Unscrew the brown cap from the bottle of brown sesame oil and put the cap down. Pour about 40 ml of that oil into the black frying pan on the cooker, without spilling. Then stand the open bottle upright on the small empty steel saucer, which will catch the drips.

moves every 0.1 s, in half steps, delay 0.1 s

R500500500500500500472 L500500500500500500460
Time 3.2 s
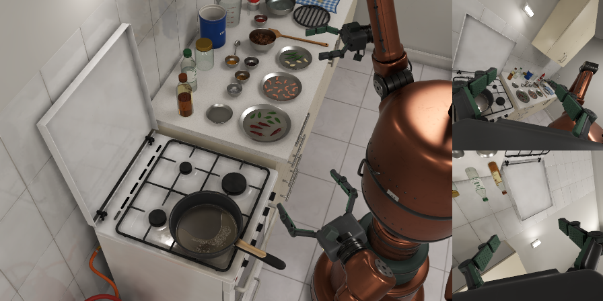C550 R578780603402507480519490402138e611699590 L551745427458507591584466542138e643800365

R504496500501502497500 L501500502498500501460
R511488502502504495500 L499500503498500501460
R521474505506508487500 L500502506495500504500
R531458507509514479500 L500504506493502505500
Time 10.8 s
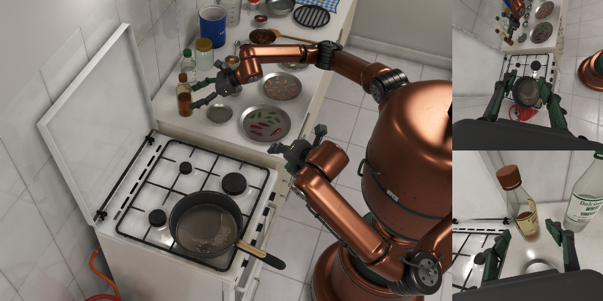C550 R471853611418556505507500600089e605827644 L542773472471573561574558465056e615776387

R448532505
R458528503
R475516501
hold
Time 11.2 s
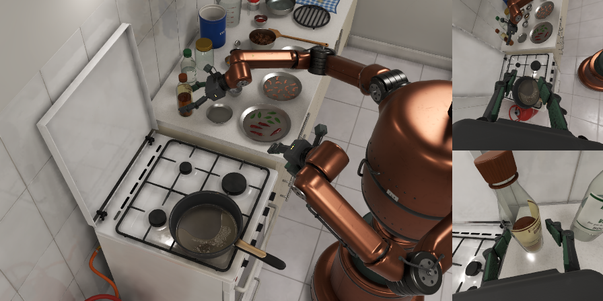C550 R462859612418556505507500600089e598830639 L542773472471573561574558465056e615776387

hold
R502500499501502502466
hold
R500500500500500500500
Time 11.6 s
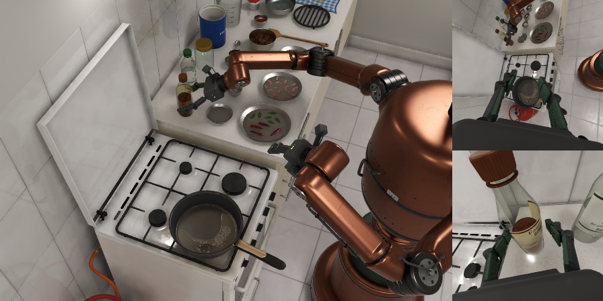C550 R461859612417556506507500600086e597831638 L542773472471573562574558465056e615776387

hold
hold
hold
hold
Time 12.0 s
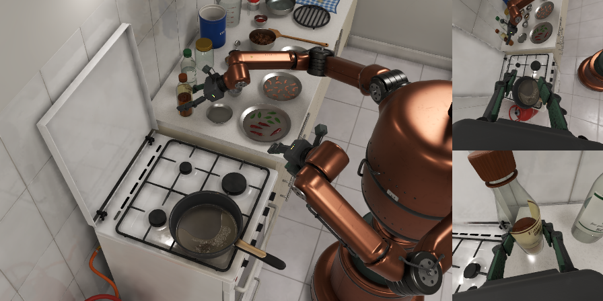C550 R461859612417556506507500600061e597831638 L542773472471573562574558465056e614776387

hold
hold
hold
R502498499500500500496
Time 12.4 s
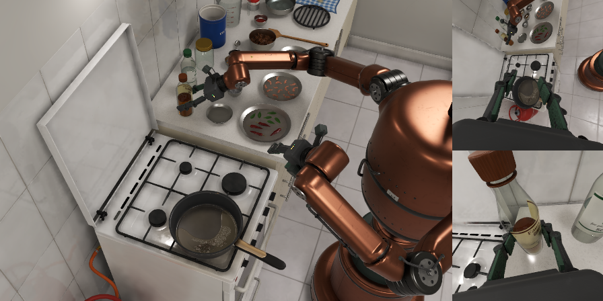C550 R461859612417556506507500600058e597831638 L542773472471573562574558465056e614776387

R502488499
R502476499
R500456500
R500442500
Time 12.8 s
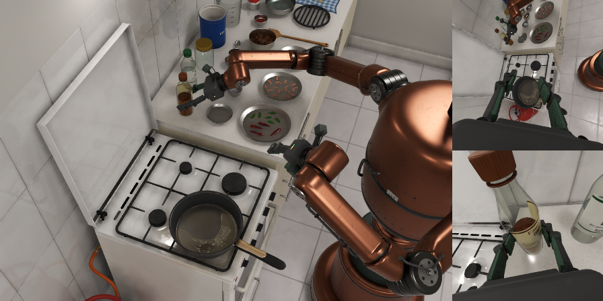C550 R461857612417556506507500600058e597830638 L542773472471573562574558465056e614776387

R502442499
R501454497
R502472499
R500486500
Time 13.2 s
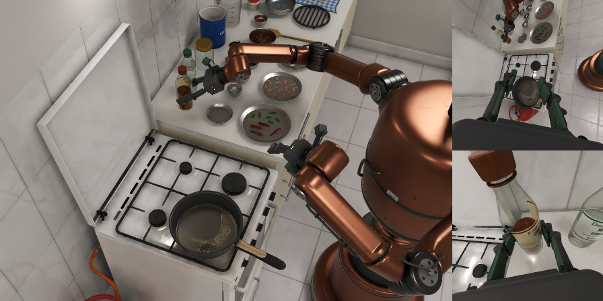C550 R461849612417556506507500600057e596826640 L542773472471573562574558465056e614776387

hold
hold
hold
R510498488500498500500 L501502504497504503500
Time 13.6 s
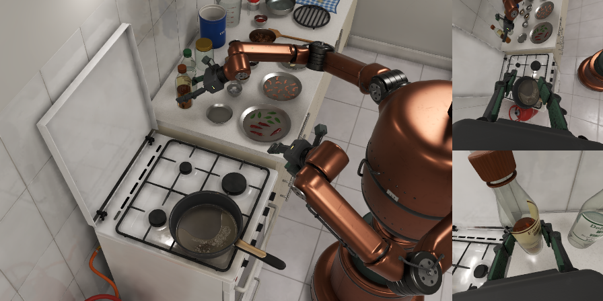C550 R461848612417556506507500600057e595825640 L542773472471573562574558465056e614776387

R520498473500494500500 L500506511493508505500
R536498450500488500500 L499512524486516508500
R551496431500482500500 L496518534479522508500
R562498416500478500500 L494522541474528510500
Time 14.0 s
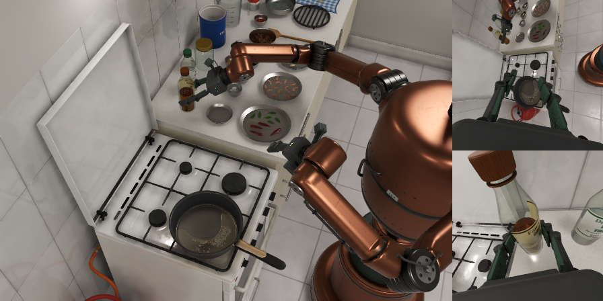C550 R465848606417556502503500600057e597825640 L542775475473576559570558458056e613776388

R568498410500476500500 L495526543470530511500
R570498404500474500500 L496524545471532513500
R573498401500474500500 L496526545473532513500
R573498401500474500500 L493524543472534511500
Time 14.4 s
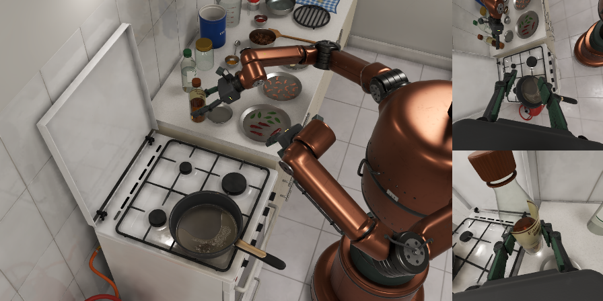C550 R476848591418556491489500599057e603826643 L540779483478583550556553436056e608771397

R573498401500474500500 L493524543474534510500
R572498404499474498500e516496509 L494524545473534508500
R572498404499474498500e511494506 L496526545473534508500
R572496404499474498500e508496505 L496524545475534507500
